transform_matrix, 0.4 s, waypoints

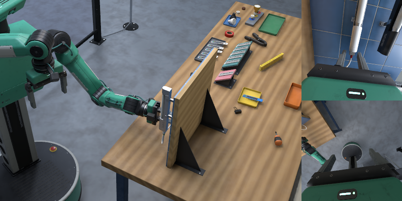R 589 -95 482, 0 0 -100, 0 -100 0, 110. L 721 422 149, 92 40 1, 0 0 100, 36. Base. Camera 1502 -551 1324, -52 55 -65, 69 72 5
right matrix: 1.000 0.000 -0.002 0.589 0.000 -1.000 -0.002 -0.095 -0.002 0.002 -1.000 0.482; gripper: 0.110
left matrix: -0.398 -0.004 0.918 0.721 0.918 -0.003 0.398 0.422 0.001 1.000 0.005 0.149; gripper: 0.036
base: 0.000 0.000 0.000

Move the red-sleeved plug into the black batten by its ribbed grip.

right matrix: 1.000 0.000 -0.001 0.589 0.000 -1.000 -0.001 -0.095 -0.001 0.001 -1.000 0.482
left matrix: -0.406 0.001 0.914 0.727 0.914 -0.001 0.406 0.425 0.001 1.000 -0.001 0.150
